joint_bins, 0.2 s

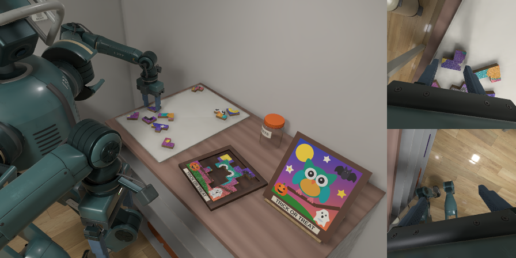R joints 117 58 -95 122 -68 97 -115, 354 -219 250, 0 0 -100, 0 -100 0, 110. L joints 93 125 -111 123 -102 76 68, 174 514 30, 0 0 -100, 92 -38 -1, 55. Torso joints 298. Base. Camera 566 -532 756, -15 78 -61, 98 20 1

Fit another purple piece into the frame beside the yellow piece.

126 129 127 130 126 126 128 255 134 127 119 126 123 126 128 127 132 128 128 128
